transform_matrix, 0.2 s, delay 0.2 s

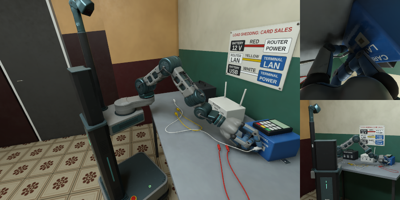R 340 -701 53, 24 -88 -41, 10 -40 91, 9, tips 0 -25 158, -23 0 97, 0 4 153, 15 0 128. Base. Camera -264 -824 497, 51 77 -39, 81 -58 -10
matrix: 0.967 0.098 0.236 0.340 0.255 -0.401 -0.880 -0.701 0.009 0.911 -0.413 0.053; gripper: 0.009; thumb: 0.000 -0.025 0.158; index: -0.023 0.000 0.097; middle: 0.000 0.004 0.153; ring: 0.015 0.000 0.128
base: 0.000 0.000 0.000

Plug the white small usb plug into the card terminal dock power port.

matrix: 0.967 0.098 0.235 0.338 0.255 -0.401 -0.880 -0.700 0.008 0.911 -0.413 0.053; gripper: 0.012; index: -0.023 0.000 0.099; middle: 0.000 0.006 0.154; ring: 0.018 0.000 0.125
